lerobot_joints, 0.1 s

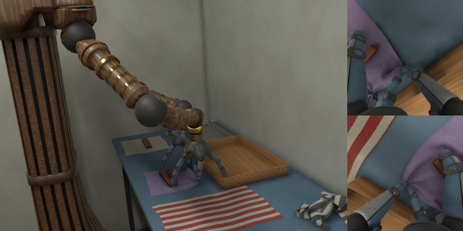R joints 64 60 -120 108 51 -75 -33, 519 -252 29, 0 0 -100, 0 100 0, 0, tips 0 -6 182, 120 0 174, 0 14 183, -122 0 174. L joints 22 40 -93 92 40 -89 -18, 518 -77 29, 0 0 -100, 0 100 0, 0, tips 0 3 181, 132 0 169, 6 -13 183, -131 0 169. Torso joints 513. Base. Camera 98 -1669 725, 22 94 -26, 97 -25 -8
{"right_j1.pos": 63.9, "right_j2.pos": 59.9, "right_j3.pos": -120.3, "right_j4.pos": 107.6, "right_j5.pos": 50.6, "right_j6.pos": -74.5, "right_j7.pos": -32.6, "right_grip.pos": 0, "right_thumb_x.pos": 0.0, "right_thumb_y.pos": -5.5, "right_thumb_z.pos": 181.8, "right_index_x.pos": 120.4, "right_index_y.pos": -0.5, "right_index_z.pos": 174.4, "right_middle_x.pos": 0.0, "right_middle_y.pos": 14.0, "right_middle_z.pos": 182.6, "right_ring_x.pos": -121.9, "right_ring_y.pos": 0.0, "right_ring_z.pos": 174.0, "left_j1.pos": 21.6, "left_j2.pos": 40.4, "left_j3.pos": -93.2, "left_j4.pos": 92.1, "left_j5.pos": 40.3, "left_j6.pos": -89.5, "left_j7.pos": -17.9, "left_grip.pos": 0, "left_thumb_x.pos": 0.0, "left_thumb_y.pos": 3.5, "left_thumb_z.pos": 180.5, "left_index_x.pos": 131.5, "left_index_y.pos": 0.0, "left_index_z.pos": 169.1, "left_middle_x.pos": 5.7, "left_middle_y.pos": -12.9, "left_middle_z.pos": 183.3, "left_ring_x.pos": -131.4, "left_ring_y.pos": 0.0, "left_ring_z.pos": 169.2, "t1.pos": 512.9, "forward.pos": 0.0, "left.pos": 0.0, "turn_left.pos": 0.0}

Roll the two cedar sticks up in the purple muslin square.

{"right_j1.pos": 64.0, "right_j2.pos": 59.8, "right_j3.pos": -120.4, "right_j4.pos": 107.7, "right_j5.pos": 50.3, "right_j6.pos": -74.5, "right_j7.pos": -32.4, "right_grip.pos": 3, "right_thumb_x.pos": 0.0, "right_thumb_y.pos": -12.5, "right_thumb_z.pos": 177.8, "right_index_x.pos": 143.4, "right_index_y.pos": -0.5, "right_index_z.pos": 160.4, "right_middle_x.pos": 0.0, "right_middle_y.pos": 15.0, "right_middle_z.pos": 178.6, "right_ring_x.pos": -145.9, "right_ring_y.pos": 0.0, "right_ring_z.pos": 158.1, "left_j1.pos": 21.6, "left_j2.pos": 40.4, "left_j3.pos": -93.2, "left_j4.pos": 92.1, "left_j5.pos": 40.3, "left_j6.pos": -89.5, "left_j7.pos": -17.9, "left_grip.pos": 3, "left_thumb_x.pos": 0.0, "left_thumb_y.pos": 12.5, "left_thumb_z.pos": 178.5, "left_index_x.pos": 145.5, "left_index_y.pos": 0.0, "left_index_z.pos": 157.1, "left_middle_x.pos": -0.3, "left_middle_y.pos": -14.9, "left_middle_z.pos": 179.3, "left_ring_x.pos": -143.4, "left_ring_y.pos": 0.0, "left_ring_z.pos": 160.2, "t1.pos": 513.0, "forward.pos": 0.0, "left.pos": 0.0, "turn_left.pos": 0.0}
